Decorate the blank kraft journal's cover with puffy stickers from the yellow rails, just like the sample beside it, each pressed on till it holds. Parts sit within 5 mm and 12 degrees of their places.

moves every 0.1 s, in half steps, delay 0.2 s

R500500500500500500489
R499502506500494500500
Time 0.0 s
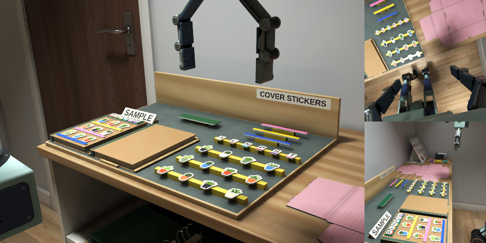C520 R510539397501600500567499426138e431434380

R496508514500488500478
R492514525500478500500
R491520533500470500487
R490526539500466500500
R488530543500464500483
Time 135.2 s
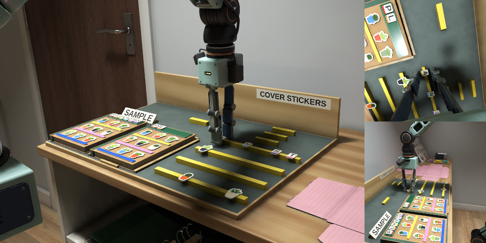C520 R517593478500600500567500574033e470471424

R500500500500500500486
hold
hold
hold
R500498500
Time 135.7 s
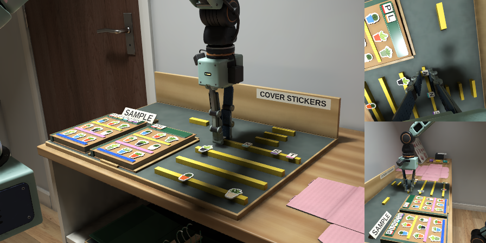C520 R517593478500600500567500574022e470471424

R500484500e490490503
R496472501
R482472510
R465482517
R446486524
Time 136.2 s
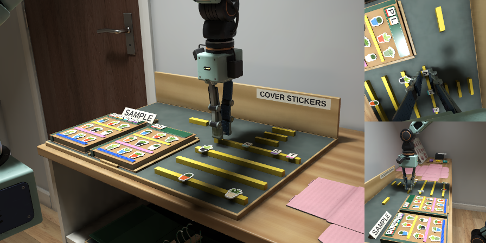C520 R516590478500600500567500574021e469469424

R433486533
R424490537
R424496537
R424500535
R431502532
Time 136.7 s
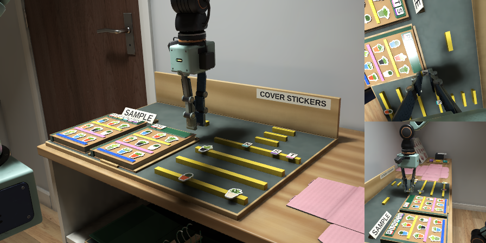C520 R500586486500600500567500574021e460464427

R443504528
R459506520
R478506509
hold
hold
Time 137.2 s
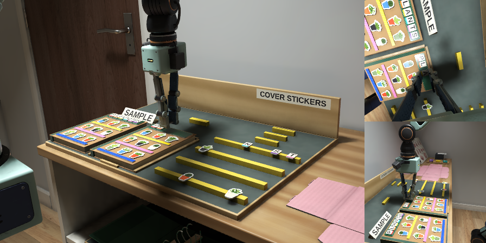C520 R484587493500600500567500574021e453463431

hold
R500506500
R500512500
R502512500
R500508500
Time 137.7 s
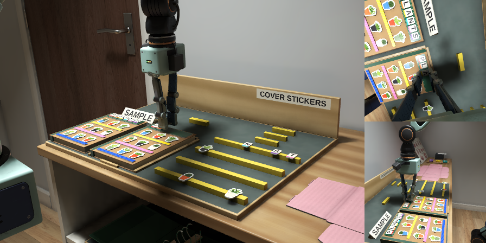C520 R484588493500600500567500574021e453463431

R500504500
R500504500500500500505
hold
hold
hold
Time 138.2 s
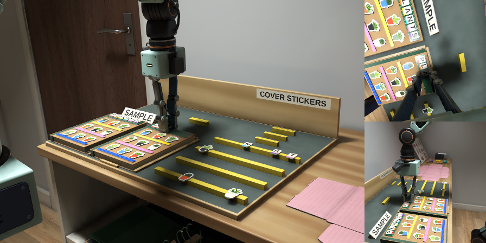C520 R484590493500600500567500574023e453464432

R500498500
R500494500
R500490500
R500492500
R500496500
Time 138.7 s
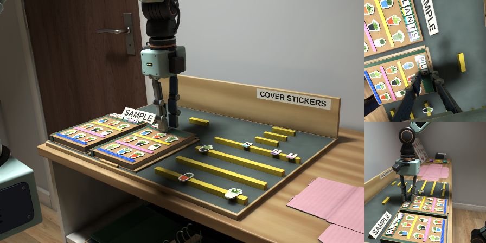C520 R484589493500600500567500574027e453464432

hold
R500500500500500500488
hold
hold
hold
hold
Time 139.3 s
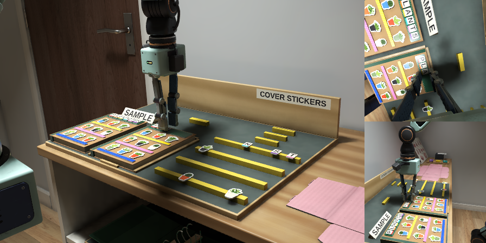C520 R484588493500600500567500574021e453464432

hold
R500502500
R500506500
R500510500
R500512500
R500510500
hold
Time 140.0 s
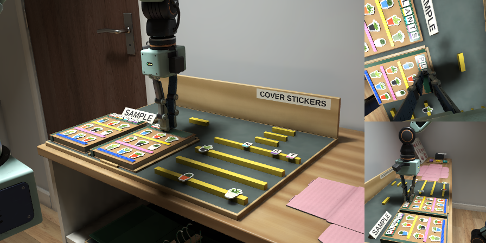C520 R484589493500600500567500574015e453464432

hold
R500502500
R500496500
R500488500
R502484498500500500505
R518486488
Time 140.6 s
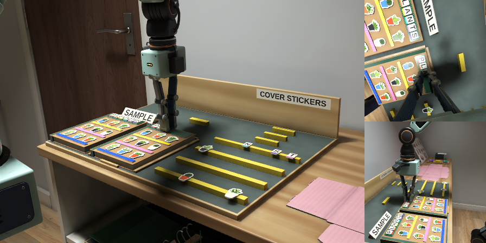C520 R484589493500600500567500574015e453464432

R540490478500500500510
R562492463
R575492454500500500505
R586496448
R588498448500500500503
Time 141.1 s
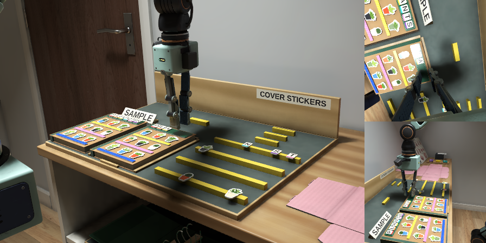C520 R494586487500600500567500574027e456463428

R591502445
R589504444
R584508450
R577510455
R562510463e526520490
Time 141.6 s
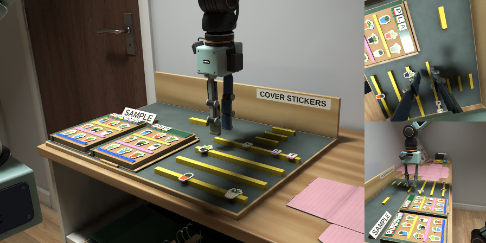C520 R518586473499600500567500574033e468465421

R546508472
R522506485
hold
hold
hold
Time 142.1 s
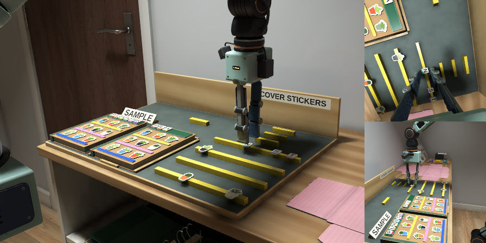C520 R531588465499600500567500574033e475470417

R500510502
R500522502
R500524502
R500518500
R500510500
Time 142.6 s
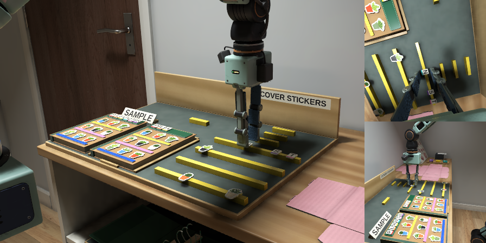C520 R530591466500600500567500574033e475471418

R500506500
hold
hold
R500500500500500500486
hold
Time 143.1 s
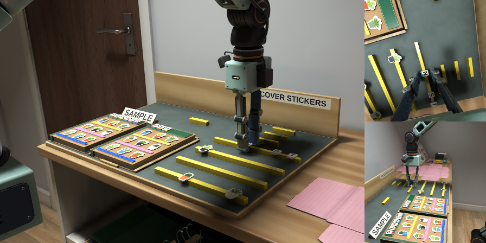C520 R530593466500600500567500574033e476473418

hold
hold
R500496500
R500484500
R498472502
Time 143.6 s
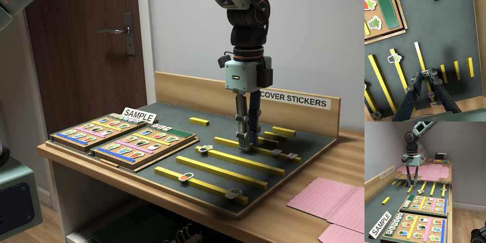C520 R530593466500600500567500574021e476473418

R482474510
R463484521
R445488532
R431490540
R421490545
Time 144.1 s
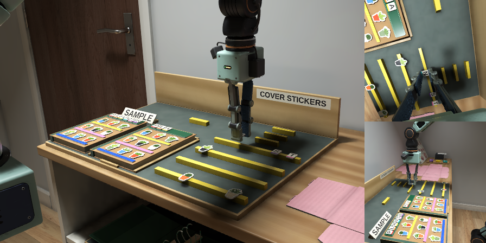C520 R525588469500600500567500574021e473469418

R418492547
R418496549
R418500549
R421502545
R429502540
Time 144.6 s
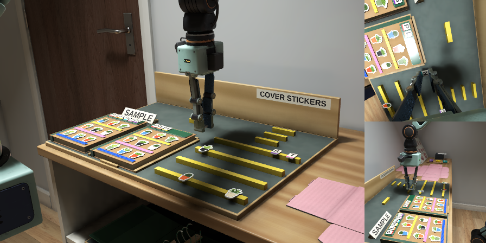C520 R504586481500600500567500574021e463464424

R445504532
R460506524
R478506511
R493502503
hold
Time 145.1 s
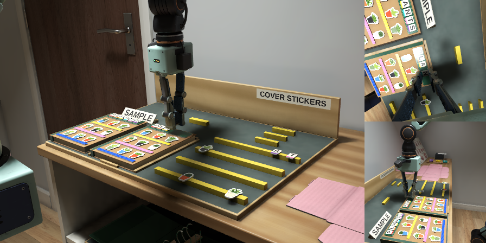C520 R488587490500600500567500574021e455463429

hold
R500506500
R500512500
R500514500
R500508500
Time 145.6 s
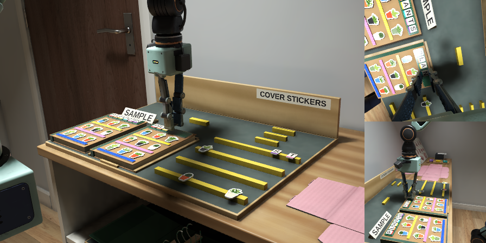C520 R488588490500600500567500574021e455463429

R500504500
R500504500500500500505
hold
hold
hold
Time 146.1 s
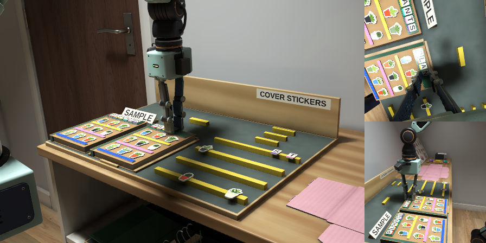C520 R488590490500600500567500574026e456464430

R500498500
R500494500
R500490500
R500492500
R502496500
R500498500
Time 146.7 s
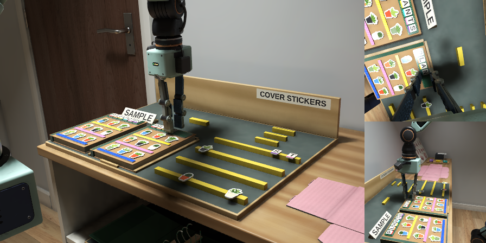C520 R488588490500600500567500574027e455464430

R500498500500500500488
hold
hold
hold
hold
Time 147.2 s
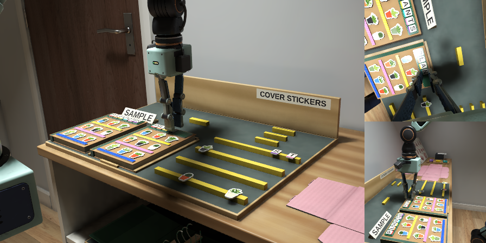C520 R488588490500600500567500574015e455463429

hold
R500504500
R500508500
R500510500
R500512500
R500510500
hold
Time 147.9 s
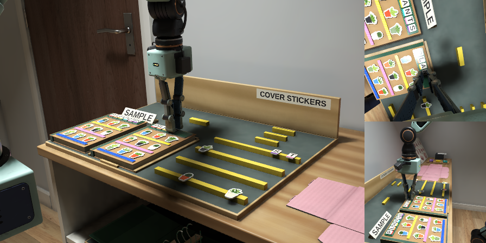C520 R488589490500600500567500574015e456464430

hold
R500502500
R500496500
R500488500
R503484496500500500504
R518486486e499492494
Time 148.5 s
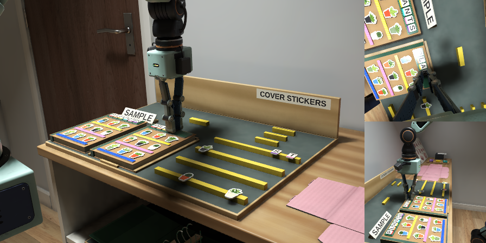C520 R488589490500600500567500574015e456464430

R538492475500500500507
R558494462
R572494450500500500504
R581494443
R583496443500500500504
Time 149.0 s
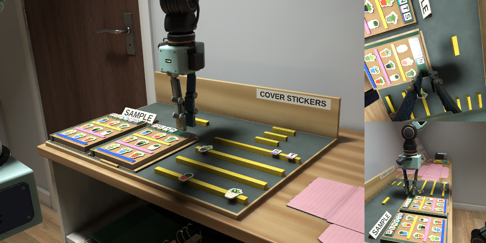C520 R498586484500600500567500574024e458462427

R585500442
R586500440
R588502440500500500503
R585504442
R585506442
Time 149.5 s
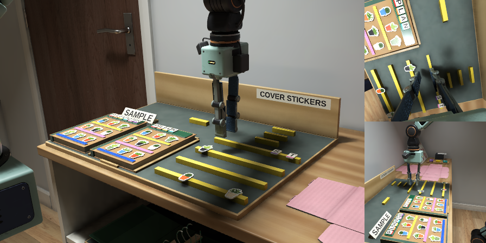C520 R518585469500600500567500574030e468464418

R585506442
R583506443
R574508450
R556508462
R543508470
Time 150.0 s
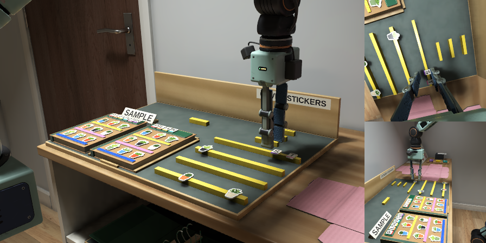C520 R544587452499600500567501574033e480471411

R522504485
R509500495
hold
hold
R500512500
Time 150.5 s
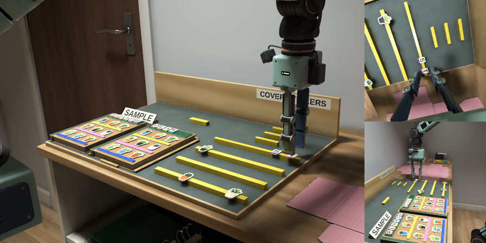C520 R551588447499600500567500574033e485476407

R500522500
R498526500
R500518500
R500510500
R500504500
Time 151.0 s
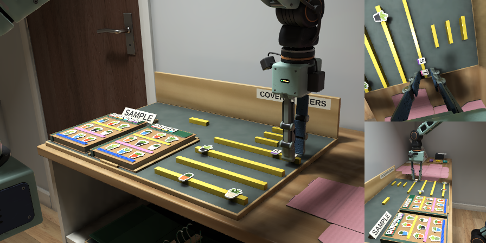C520 R551592447499600500567500574033e486477408

hold
R500502500
R500500500500500500486
hold
hold
hold
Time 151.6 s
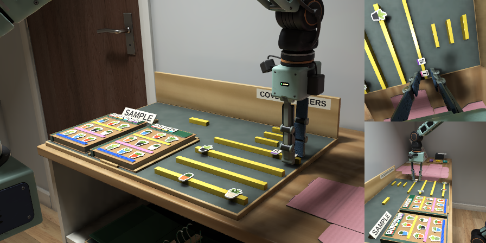C520 R551593447500600500567500574030e486478408

R500498500
R500486500500500500497
R498472502
R484474512
R464484523
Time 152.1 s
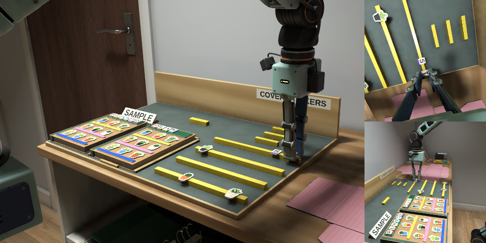C520 R551591447500600500567500574021e486477408

R444492536
R432490547e460468526
R424492549
R419492555
R417494555
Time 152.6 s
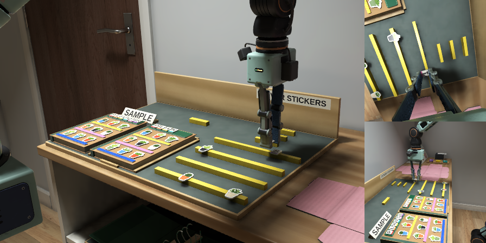C520 R538587456500600500567500574021e479471411

R419494555
R419496555
R419498555
R419502555
R419502555
